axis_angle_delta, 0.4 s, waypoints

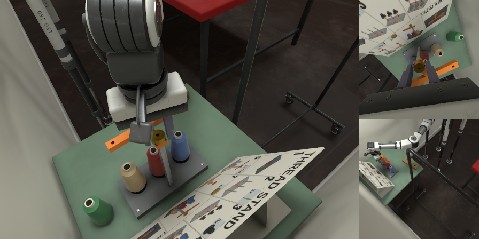R 879 32 1048, -1 1 -100, -14 -99 -1, 33. Base. Camera 1108 -9 1379, -58 22 -79, 43 90 -7

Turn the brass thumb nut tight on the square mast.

position: 0.0 0.0 0.0; rotation: 0.01 -0.01 1.00 47.2
base: 0.0 0.0 0.0
